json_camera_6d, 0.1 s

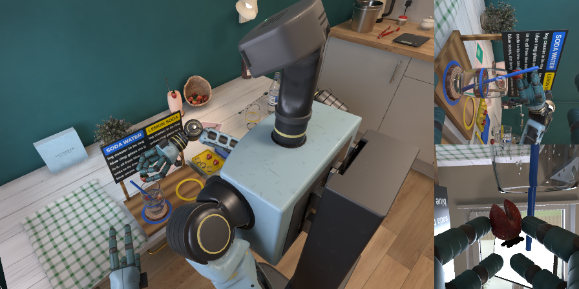R -242 93 864, -70 65 -29, 66 45 -61, 23, tips 19 -20 130, 19 19 131, -19 11 128, -19 -11 128. L -246 274 703, -28 -56 77, -1 -81 -59, 112, tips 19 66 131, 19 -66 131, -19 -66 131, -19 66 131. Base. Camera 823, -4 -76 -65
{"right": {"position": [-0.242, 0.093, 0.864], "rotation": [0.261, 0.619, 0.741, 0.660, 0.446, -0.605], "gripper": 0.023, "thumb": [0.019, -0.020, 0.130], "index": [0.019, 0.019, 0.131], "middle": [-0.019, 0.011, 0.128], "ring": [-0.019, -0.011, 0.128]}, "left": {"position": [-0.246, 0.274, 0.703], "rotation": [-0.959, 0.176, -0.223, -0.010, -0.806, -0.592], "gripper": 0.112, "thumb": [0.019, 0.066, 0.131], "index": [0.019, -0.066, 0.131], "middle": [-0.019, -0.066, 0.131], "ring": [-0.019, 0.066, 0.131]}, "base": [0.000, 0.000, 0.000]}

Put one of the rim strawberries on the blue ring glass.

{"right": {"position": [-0.240, 0.093, 0.864], "rotation": [0.261, 0.619, 0.741, 0.660, 0.446, -0.605], "gripper": 0.009, "thumb": [0.019, -0.014, 0.129], "index": [0.019, 0.011, 0.128], "middle": [-0.019, 0.010, 0.128], "ring": [-0.019, -0.010, 0.128]}, "left": {"position": [-0.246, 0.274, 0.703], "rotation": [-0.959, 0.174, -0.225, -0.008, -0.807, -0.591], "gripper": 0.112, "thumb": [0.019, 0.066, 0.131], "index": [0.019, -0.066, 0.131], "middle": [-0.019, -0.066, 0.131], "ring": [-0.019, 0.066, 0.131]}, "base": [0.000, 0.000, 0.000]}
